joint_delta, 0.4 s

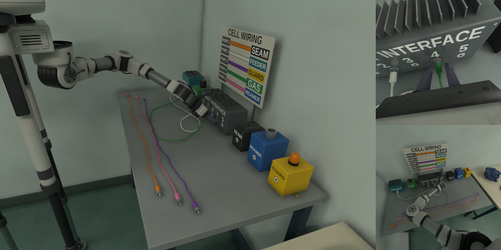R joints -38 88 106 104 142 54 -76, 866 -146 50, 70 -16 -70, -21 -98 1, 32. Torso joints 686. Base. Camera 190 -971 583, 48 74 -48, 85 -53 3

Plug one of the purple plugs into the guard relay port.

R491518494523488509494500 B500500500
